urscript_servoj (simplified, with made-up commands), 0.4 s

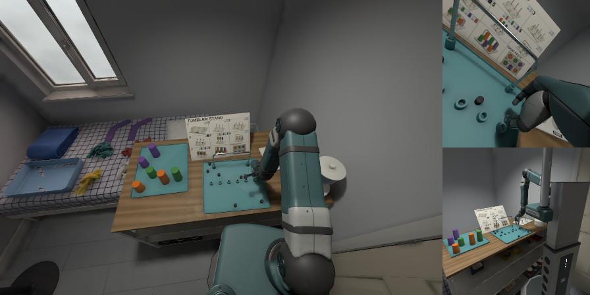R joints -9 59 120 -36 0, 521 90 82, 0 0 -100, 99 16 0, 14, tips 15 26 124, 15 67 126, 6 43 74. Torso joints 815. Base. Camera 13 188 959, 60 12 -79, 20 -98 0
servoj([-0.1613, 1.0232, 2.0925, -0.6197, 0.0004])
rq_move(217)
set_thumb([0.015, 0.026, 0.124])
set_index([0.015, 0.067, 0.126])
set_middle([0.006, 0.043, 0.074])
set_torso([0.815])
set_base([0.000, 0.000, 0.0000])

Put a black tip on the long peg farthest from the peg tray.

servoj([-0.2826, 1.0938, 2.0496, -0.6472, 0.0066])
rq_move(216)
set_thumb([0.015, 0.026, 0.125])
set_index([0.015, 0.068, 0.126])
set_base([0.000, 0.000, 0.0004])
